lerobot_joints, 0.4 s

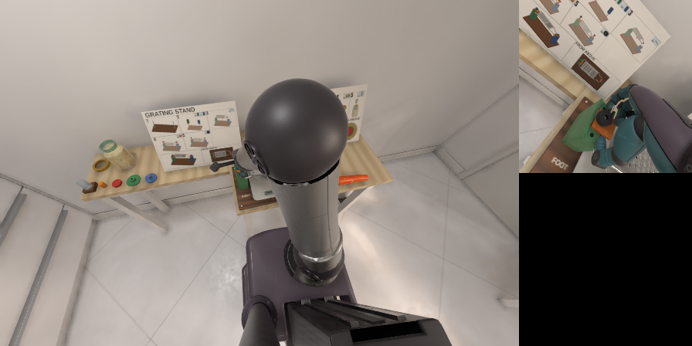R joints -53 21 -26 128 50 -3 -32, 435 189 154, 0 0 -100, 98 21 0, 35, tips 16 16 108, 15 89 123, 6 43 74, -10 40 66, -21 39 59. Torso joints 696. Base. Camera 10 148 778, 53 -6 -84, -10 -99 0
{"j1.pos": -53.1, "j2.pos": 20.6, "j3.pos": -26.5, "j4.pos": 127.8, "j5.pos": 50.4, "j6.pos": -2.8, "j7.pos": -32.3, "grip.pos": 37, "thumb_x.pos": 15.7, "thumb_y.pos": 16.2, "thumb_z.pos": 108.1, "index_x.pos": 14.7, "index_y.pos": 89.4, "index_z.pos": 123.0, "middle_x.pos": 6.4, "middle_y.pos": 43.2, "middle_z.pos": 74.4, "ring_x.pos": -9.6, "ring_y.pos": 40.1, "ring_z.pos": 66.1, "little_x.pos": -21.0, "little_y.pos": 39.5, "little_z.pos": 59.5, "t1.pos": 696.3, "forward.pos": 0.0, "left.pos": 0.0, "turn_left.pos": 0.0}

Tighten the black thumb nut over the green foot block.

{"j1.pos": -43.6, "j2.pos": 23.2, "j3.pos": -17.0, "j4.pos": 126.2, "j5.pos": 47.1, "j6.pos": -5.8, "j7.pos": -30.2, "grip.pos": 26, "thumb_x.pos": 16.2, "thumb_y.pos": 19.6, "thumb_z.pos": 106.3, "index_x.pos": 16.1, "index_y.pos": 75.4, "index_z.pos": 107.5, "middle_x.pos": 6.4, "middle_y.pos": 44.2, "middle_z.pos": 74.4, "ring_x.pos": -10.6, "ring_y.pos": 40.1, "ring_z.pos": 66.1, "little_x.pos": -20.7, "little_y.pos": 39.4, "little_z.pos": 59.5, "t1.pos": 696.3, "forward.pos": 0.1, "left.pos": 0.1, "turn_left.pos": 0.0}
